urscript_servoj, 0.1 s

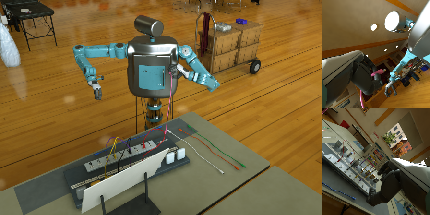R joints 76 88 -82 124 63 -22 17, 474 -310 305, 40 13 -91, 76 50 41, 29, tips 16 17 108, 16 77 108, 6 44 74. L joints 40 42 -16 105 145 -70 -57, 373 137 473, -15 -88 -45, 8 44 -90, 1, tips 17 -34 106, 19 -56 107, 7 -45 63. Torso joints 390. Base. Camera 2016 228 1244, -84 -7 -53, -8 100 0
servoj([1.3334, 1.5302, -1.4352, 2.1577, 1.1019, -0.3912, 0.2968]) # right
rq_move(179) # right
set_thumb([0.016, 0.017, 0.108]) # right
set_index([0.016, 0.077, 0.108]) # right
set_middle([0.006, 0.044, 0.074]) # right
servoj([0.7033, 0.7411, -0.2744, 1.8410, 2.5375, -1.2238, -0.9978]) # left
rq_move(252) # left
set_thumb([0.017, -0.034, 0.106]) # left
set_index([0.019, -0.056, 0.107]) # left
set_middle([0.007, -0.045, 0.063]) # left
set_torso([0.390])
set_base([0.000, 0.000, 0.0000])

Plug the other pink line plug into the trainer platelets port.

servoj([1.3294, 1.4553, -1.4005, 2.2331, 0.9020, -0.4308, 0.3700]) # right
rq_move(177) # right
set_thumb([0.016, 0.017, 0.107]) # right
servoj([0.7983, 0.7437, -0.2735, 1.8399, 2.5435, -1.2042, -0.9054]) # left
rq_move(254) # left
set_thumb([0.019, -0.042, 0.102]) # left
set_index([0.020, -0.048, 0.103]) # left
set_middle([0.007, -0.045, 0.062]) # left
